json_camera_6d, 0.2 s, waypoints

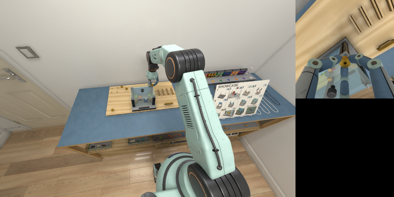R 34 -117 834, 0 60 80, 51 69 -52, 18, tips 0 -16 147, 15 9 146, -15 8 146. Base. Head -7 53. Camera 764, 0 -60 -80
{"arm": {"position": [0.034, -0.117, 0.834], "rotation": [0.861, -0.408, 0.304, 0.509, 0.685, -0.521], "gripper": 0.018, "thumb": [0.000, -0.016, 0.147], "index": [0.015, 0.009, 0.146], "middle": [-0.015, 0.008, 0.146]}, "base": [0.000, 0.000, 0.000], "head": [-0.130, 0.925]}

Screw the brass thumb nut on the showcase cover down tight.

{"arm": {"position": [0.035, -0.118, 0.833], "rotation": [0.804, -0.476, 0.356, 0.594, 0.640, -0.487], "gripper": 0.005, "thumb": [0.000, -0.015, 0.146], "index": [0.013, 0.008, 0.145], "middle": [-0.013, 0.007, 0.146]}, "base": [0.000, 0.000, 0.000], "head": [-0.135, 0.914]}
